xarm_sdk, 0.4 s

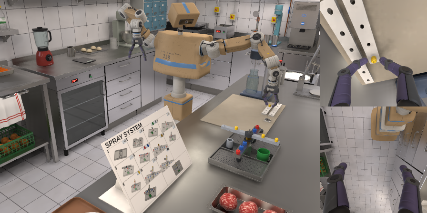R 288 -192 289, 0 0 -100, 0 100 0, 126, tips 0 -74 146, 0 74 147. L -17 711 36, -10 2 -100, -26 -96 0, 28, tips 0 22 146, 0 -22 147. Base. Camera 1852 1071 774, -76 -51 -40, -56 83 1
right.set_servo_cartesian([287.7, -192.0, 289.3, -180.0, -0.1, 179.9])
right.set_gripper_position(850)
right.move_thumb(0.0, -74.4, 146.1)
right.move_index(0.0, 73.6, 146.7)
left.set_servo_cartesian([-17.4, 710.8, 35.9, 179.8, 5.7, -15.2])
left.set_gripper_position(187)
left.move_thumb(0.0, 22.4, 145.7)
left.move_index(0.0, -22.0, 146.8)
base.move(0.0, 0.0, 0.0)

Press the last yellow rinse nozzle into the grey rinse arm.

right.set_servo_cartesian([287.8, -192.0, 289.3, -180.0, -0.2, 179.9])
left.set_servo_cartesian([-16.9, 710.9, 35.0, 180.2, 5.6, -15.7])
left.set_gripper_position(117)
left.move_thumb(0.0, 18.4, 146.7)
left.move_index(0.0, -16.0, 146.9)
base.move(-0.1, 0.0, 0.0)
